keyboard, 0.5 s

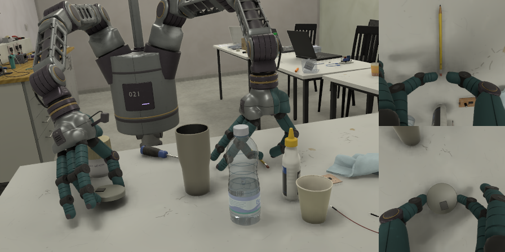R -281 466 930, 40 88 -27, -33 -14 -93, 88, tips 0 -59 232, 37 125 232, 0 57 234, -37 125 232. L 205 480 1082, 1 100 1, 98 -1 19, 22, tips 0 27 208, 37 -164 206, 0 -24 211, -37 -161 210. Camera 511, -3 31 95, 100 9 0

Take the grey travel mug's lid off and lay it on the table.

R> r1 z8 thumb 0 -16 2 index 0 7 -4 middle 0 20 2 ring 0 7 -4 L> x1
